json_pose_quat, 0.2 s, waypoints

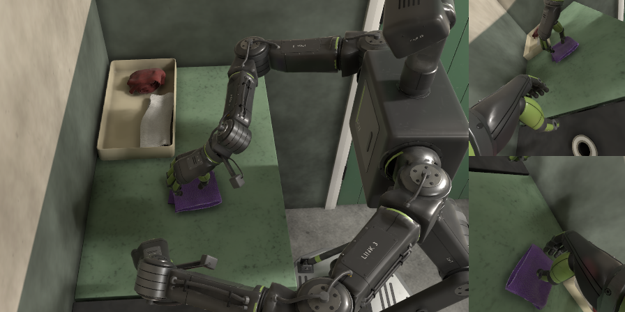R 512 1 927, 8 -24 -97, 96 29 1, 40, tips 15 19 125, 21 74 125, 4 74 125, -12 75 122, -28 77 109. L 554 261 958, 1 -8 -100, -26 96 -8, 66, tips 15 -6 124, 21 -87 126, 4 -87 125, -13 -87 122, -27 -88 110. Base. Camera 402 836 1959, 0 -68 -74, -100 0 0
{"right": {"position": [0.512, 0.001, 0.927], "rotation": [0.107, 0.593, 0.795, -0.071], "gripper": 0.040, "thumb": [0.015, 0.019, 0.125], "index": [0.021, 0.074, 0.125], "middle": [0.004, 0.074, 0.125], "ring": [-0.012, 0.075, 0.122], "little": [-0.028, 0.077, 0.109]}, "left": {"position": [0.554, 0.261, 0.958], "rotation": [0.002, -0.133, 0.990, -0.038], "gripper": 0.066, "thumb": [0.015, -0.006, 0.124], "index": [0.021, -0.087, 0.126], "middle": [0.004, -0.087, 0.125], "ring": [-0.013, -0.087, 0.122], "little": [-0.027, -0.088, 0.110]}, "base": [0.000, 0.000, 0.000]}

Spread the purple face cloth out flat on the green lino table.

{"right": {"position": [0.512, 0.006, 0.922], "rotation": [0.116, 0.649, 0.747, -0.085], "thumb": [0.015, 0.019, 0.124], "middle": [0.004, 0.075, 0.125], "ring": [-0.012, 0.076, 0.121]}, "left": {"thumb": [0.015, -0.005, 0.125], "little": [-0.028, -0.090, 0.109]}}
